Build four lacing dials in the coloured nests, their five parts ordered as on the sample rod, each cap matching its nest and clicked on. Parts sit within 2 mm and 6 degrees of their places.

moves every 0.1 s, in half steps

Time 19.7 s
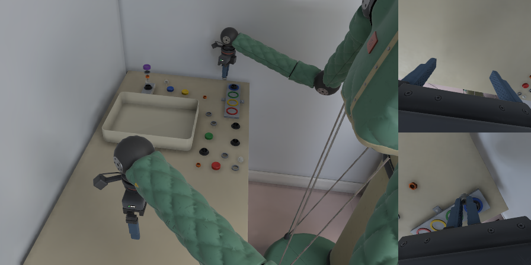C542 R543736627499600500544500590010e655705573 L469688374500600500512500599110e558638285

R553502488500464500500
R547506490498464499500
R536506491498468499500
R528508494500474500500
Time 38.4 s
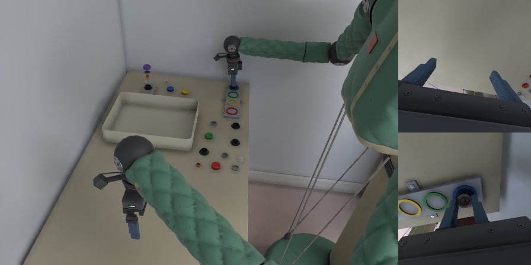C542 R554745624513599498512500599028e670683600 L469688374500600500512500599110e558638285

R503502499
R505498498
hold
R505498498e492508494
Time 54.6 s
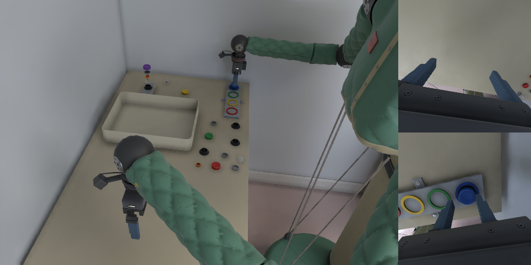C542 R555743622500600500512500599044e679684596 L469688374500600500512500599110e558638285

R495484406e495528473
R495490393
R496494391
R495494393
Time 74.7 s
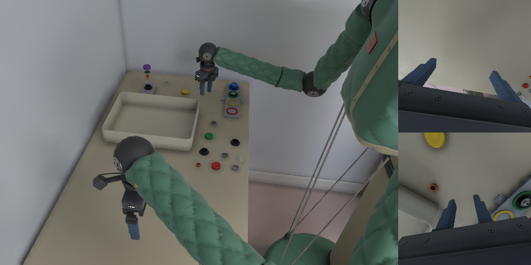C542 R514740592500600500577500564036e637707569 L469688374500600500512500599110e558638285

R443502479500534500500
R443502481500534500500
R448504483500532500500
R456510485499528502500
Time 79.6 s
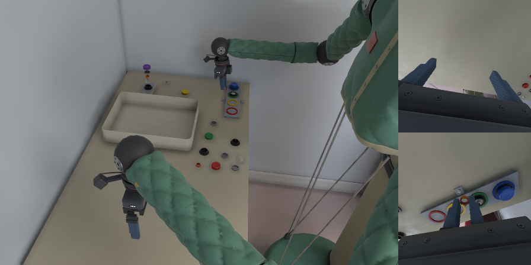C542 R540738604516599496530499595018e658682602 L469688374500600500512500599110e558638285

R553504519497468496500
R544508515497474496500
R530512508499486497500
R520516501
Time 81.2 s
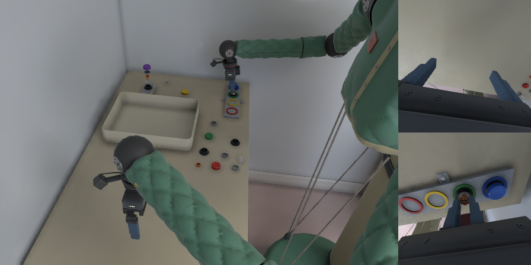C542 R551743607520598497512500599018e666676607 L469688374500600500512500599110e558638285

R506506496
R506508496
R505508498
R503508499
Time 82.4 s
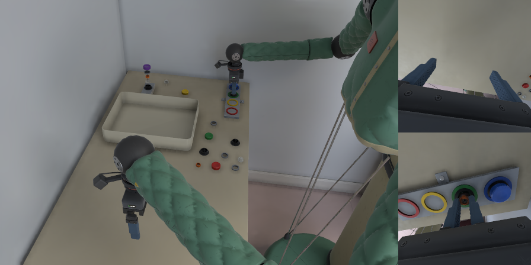C542 R553747606506600499512500599018e674677605 L469688374500600500512500599110e558638285

R500502500502500519500
R502498501501500507500
hold
hold
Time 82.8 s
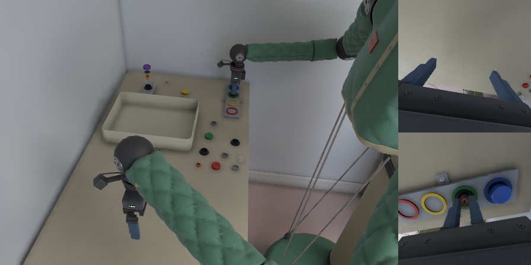C542 R552747607500600500512500599018e678677603 L469688374500600500512500599110e558638285

R501498498500500500510
hold
hold
hold
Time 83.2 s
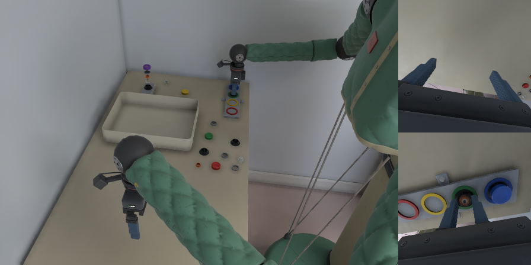C542 R552747607500600500512500599028e678677603 L469688374500600500512500599110e558638285

R503494499
R503482499
R500468496
R487468471
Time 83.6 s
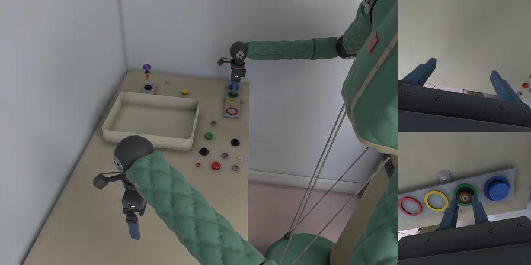C542 R552744606500600500512500599028e678676604 L469688374500600500512500599110e558638285

R475474443500500500518
R465484422
R455488409
R455494405e441550466
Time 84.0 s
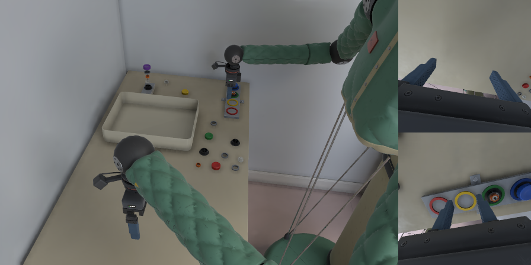C542 R544740588500600500512500599046e671681601 L469688374500600500512500599110e558638285

R455494406
R455498405
R455498405
R456500407
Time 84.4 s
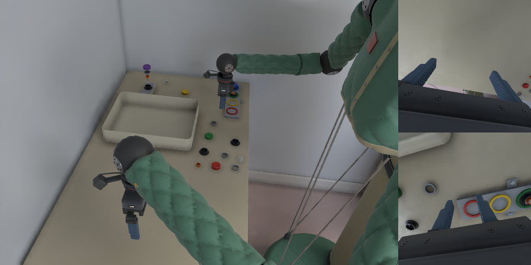C542 R534740567500600500512500599046e659691593 L469688374500600500512500599110e558638285

R456502407
R462508419
R469514436
R484518461
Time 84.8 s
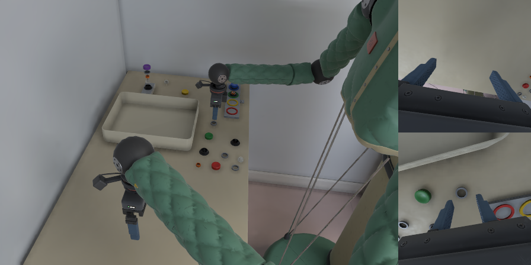C542 R526743551500600500512500599046e648699584 L469688374500600500512500599110e558638285

R495520487
R504514502
hold
hold
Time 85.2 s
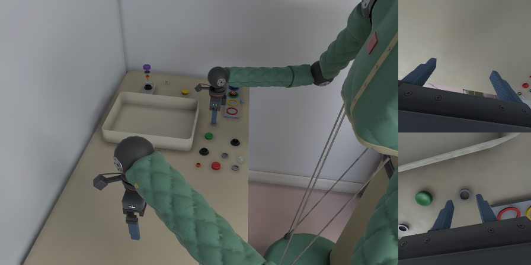C542 R526746550500600500512500599046e648700582 L469688374500600500512500599110e558638284

hold
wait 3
R503500504
hold
hold
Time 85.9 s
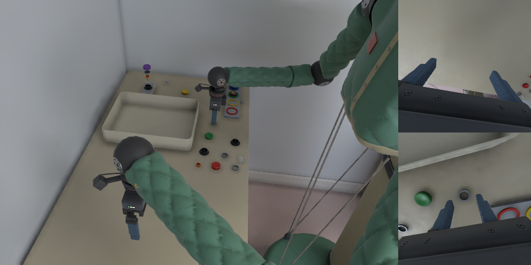C542 R526746551500600500512500599046e648700582 L469688374500600500512500599110e558638284

hold
R503516499
R503534499
R503532499
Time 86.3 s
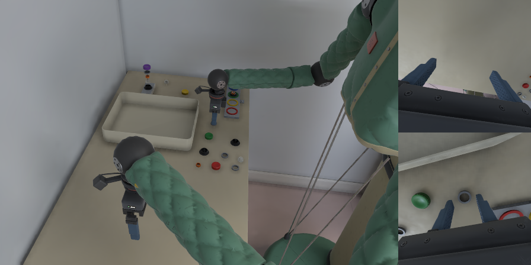C542 R526750550500600500512500599046e648700582 L469688374500600500512500599110e558638285

R502520501
hold
R502500501
R502498501499500502469
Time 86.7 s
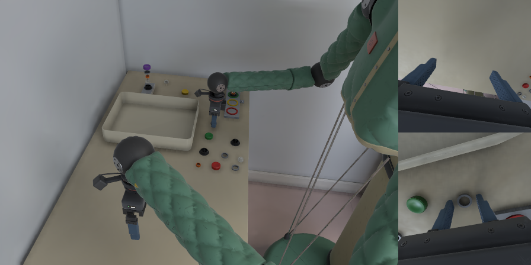C542 R526753550500600500512500599046e649701581 L469688374500600500512500599110e558638285

hold
R502498501
hold
hold
hold
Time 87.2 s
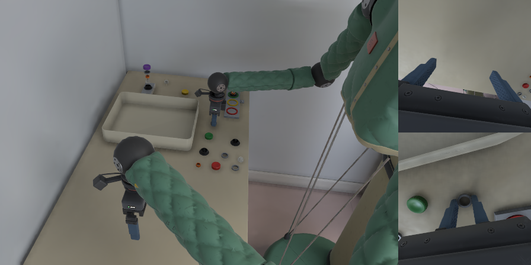C542 R526753550500600499512501599029e649701581 L469688374500600500512500599110e558638285

R502484501
R505466504
R509450522501500498500
R518444545500500496500
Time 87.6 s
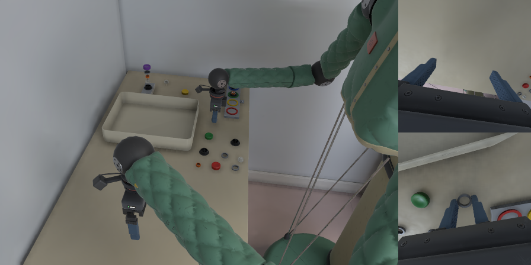C542 R526746552500600500512500599029e649699583 L469688374500600500512500599110e558638285

R528454570498500495500e508474533
R536468591499500493500
R538482599499500493500
R538490603499500493500
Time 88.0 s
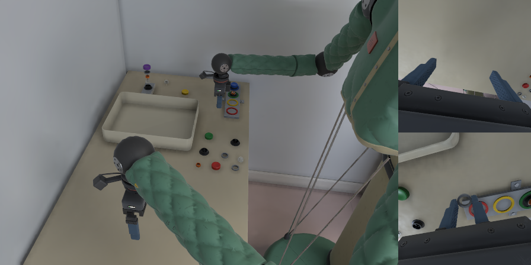C542 R533739570505600499512501599029e655692593 L469688374500600500512500599110e558638285

R540496604499500493500
R539498602501500494500
R540500600501500494500
R538502599499500493500
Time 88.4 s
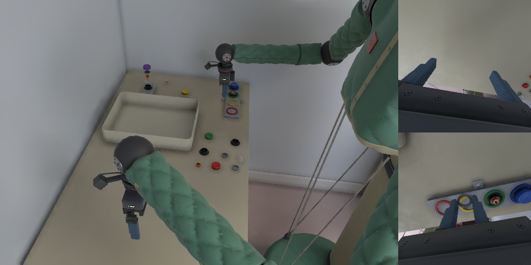C542 R541739593510600498512500599029e662682602 L469688374500600500512500599110e558638285

R534506586499500493500
R527510567500500496500e503486513
R525512539
R522510509
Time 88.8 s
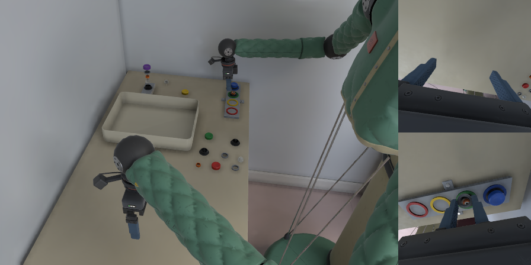C542 R547742608513599497512501599029e666678606 L469688374500600500512500599110e558638285

R514504498
R506500496
hold
hold
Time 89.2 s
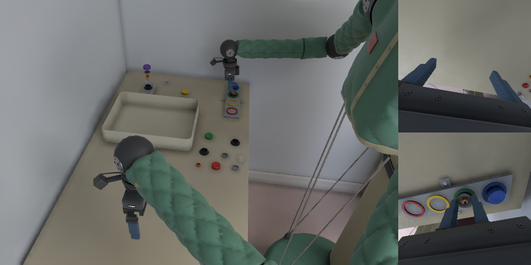C542 R548743608513599498512501599029e667677606 L469688374500600500512500599110e558638285

hold
hold
R502496496
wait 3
R504498497
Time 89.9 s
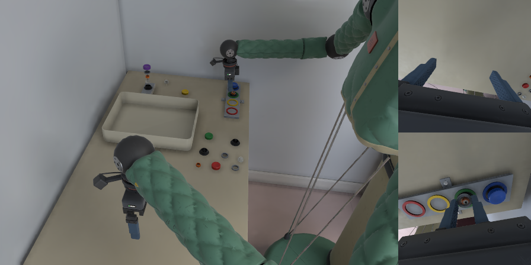C542 R548743607513599498512501599029e667677606 L469688374500600500512500599110e558638285

R508500497
R510502498
R513504497
R513504497
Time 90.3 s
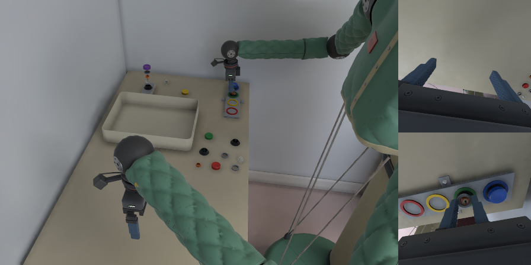C542 R550744607513599498512501599029e669677605 L469688374500600500512500599110e558638285

R511502496
R511502496
R508504497
R504504500
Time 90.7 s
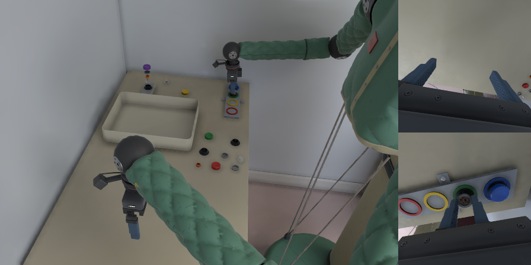C542 R551745606513599498512501599029e670677605 L469688374500600500512500599110e558638285

R503502499
R503500499
R505498498
R507498499
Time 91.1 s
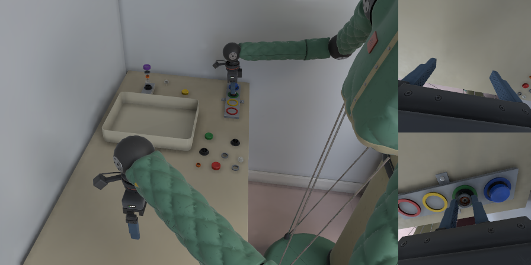C542 R552746607513599498512501599029e671677605 L469688374500600500512500599110e558638285

R505500498502500505500
R503500499502500510500
R503502499
R502502501
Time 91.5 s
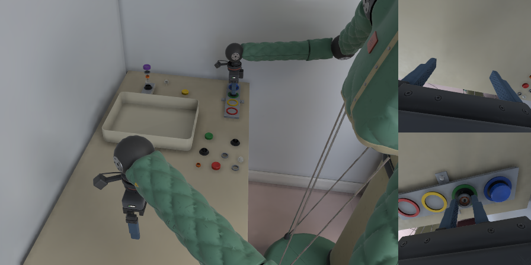C542 R552746606509600498512501599029e673677604 L469688374500600500512500599110e558638285

R498500499
R496498498
R500500500501500507500
R503500499502500514500
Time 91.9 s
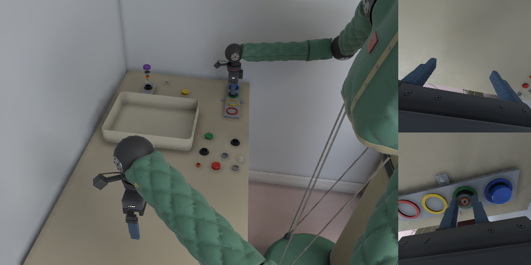C542 R552747607507600499512500599029e674678604 L469688374500600500512500599110e558638285

R505500498502500514500
R505500498502500510500
hold
hold
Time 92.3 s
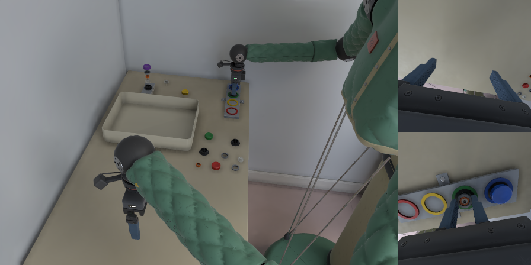C542 R552747606500600500512500599029e678678602 L469688374500600500512500599110e558638285

hold
R501498498500500500510
hold
R503498499
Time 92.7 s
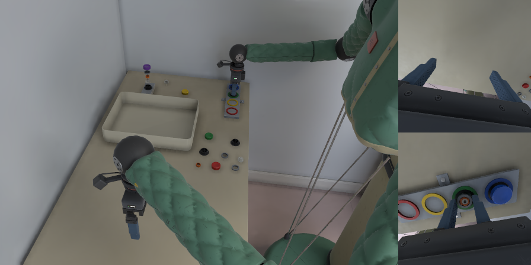C542 R552747606500600500512500599039e678678602 L469688374500600500512500599110e558638285

hold
R503490499
R503474499
R495464487
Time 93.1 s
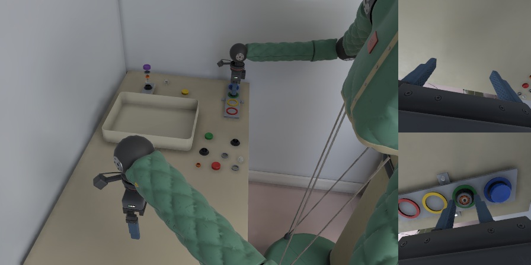C542 R552746606500600500512500599039e679677603 L469688374500600500512500599110e558638285

R482468455
R471478428500500500514
R464486411
R461490407
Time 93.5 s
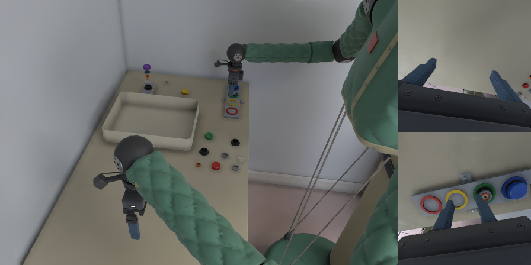C542 R547741593500600500512500599053e673681601 L469688374500600500512500599110e558638285

R459492402
R461494403e442550460
R461496403
R461498403
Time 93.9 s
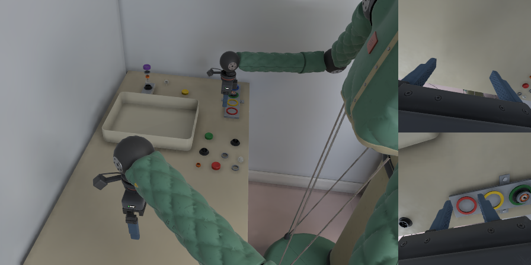C542 R539740574500600500512500599053e662691593 L469688374500600500512500599110e558638285

R460496405
R461498403
R461500403
R460502405
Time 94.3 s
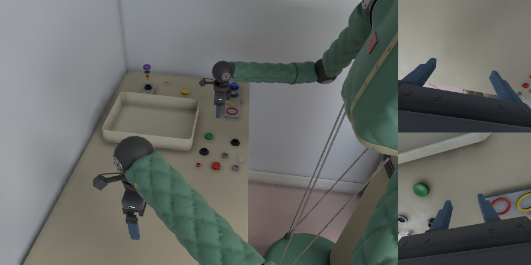C542 R530740552500600500512500599053e650699583 L469688374500600500512500599110e558638285

R460502405
R464506411
R470512425
R480518446
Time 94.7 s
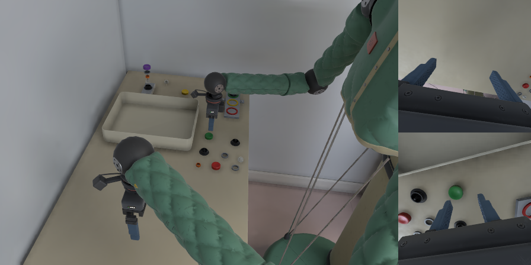C542 R521742530500600500512500599053e639706572 L469688374500600500512500599110e558638285

R493520479
R502518496
hold
hold
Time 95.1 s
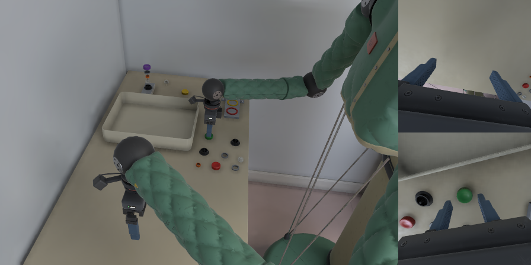C542 R519746527500600500512500599053e638707570 L469688374500600500512500599110e558638285

hold
hold
hold
R501500503
R502500505
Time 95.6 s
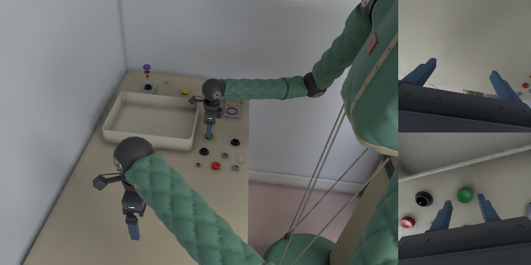C542 R519746527500600500512500599053e638707569 L469688374500600500512500599110e558638285

hold
hold
hold
R503516499
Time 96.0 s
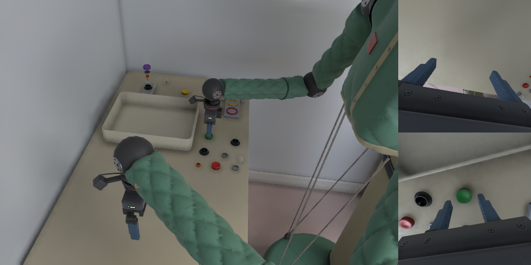C542 R519746527500600500512500599053e638707570 L469688374500600500512500599110e558638285

R504534497
R503532499
R502520501
hold
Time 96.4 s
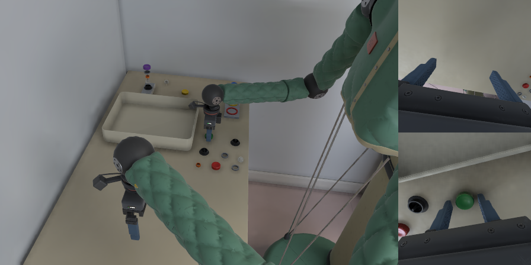C542 R520753527500600500512500599053e639708568 L469688374500600500512500599110e558638285

R504500502
R503498504500500500469
hold
hold
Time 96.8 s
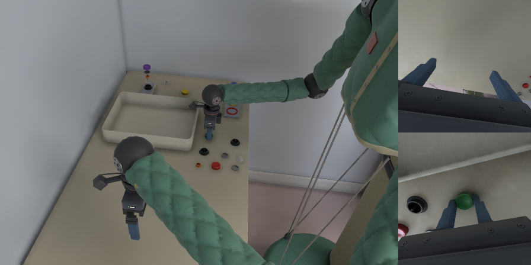C542 R520753527500600500512500599035e639708569 L469688374500600500512500599110e558638285

R502498501
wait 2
R502482501
R503466504
R509450522
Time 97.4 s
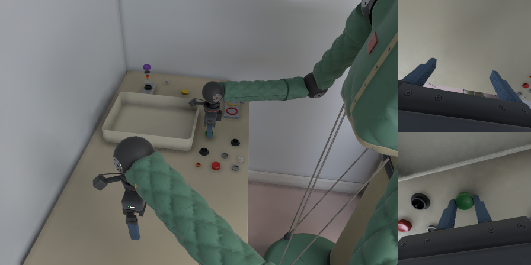C542 R520749527500600500512500599035e639707569 L469688374500600500512500599110e558638285

R519444543499500497500
R528450570
R536464589500500496500
R541476598498500495500
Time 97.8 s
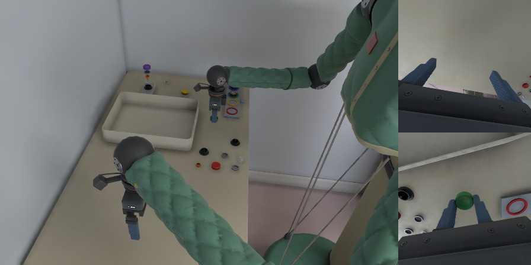C542 R526739544503600499512500599035e644702579 L469688374500600500512500599110e558638285

R540486600498500495500e533470543
R538490599500500496500
R539494602500502496500
R540498600500502496500
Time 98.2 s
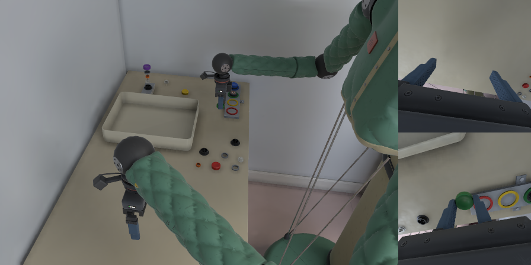C542 R534737566506600498512501599035e653694589 L469688374500600500512500599110e559638284

R542498601500500496500
R542500601500500496500
R541500603502500496500
R537500594502500496500
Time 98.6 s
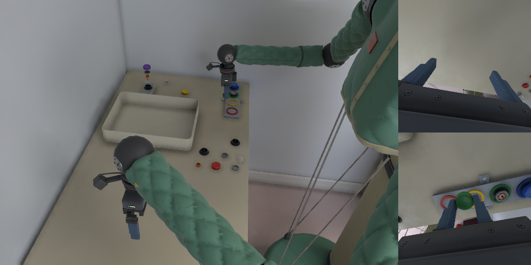C542 R541738585509600498512501599035e663685599 L469688374500600500512500599110e558638285

R534500586500500496500
R531502573500500496500
R526502560500500496500
R523506549500500496500e500492509
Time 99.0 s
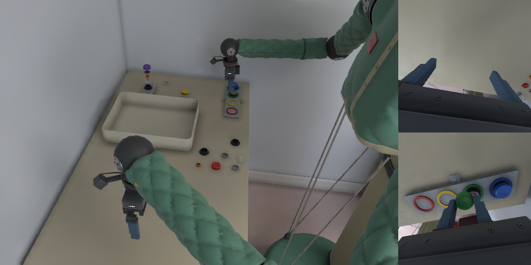C542 R547738602512599498512501599035e667678605 L469688374500600500512500599110e558638285

R516510535
R514514518501500498500
R513514504
R510510498
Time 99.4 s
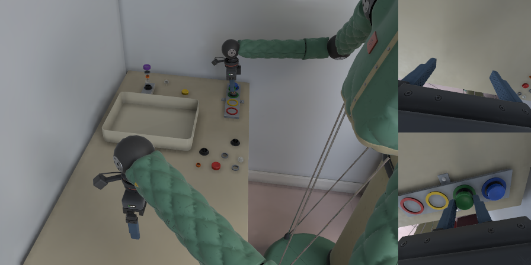C542 R551742607514599498512500599035e669678605 L469688374500600500512500599110e558638285

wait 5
R502496496
hold
hold
hold
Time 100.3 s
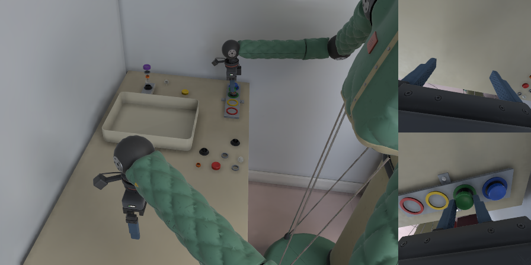C542 R551742607514599498512500599035e669678605 L469688374500600500512500599110e558638285

R503500499
R504504497
R506506496
R508506497
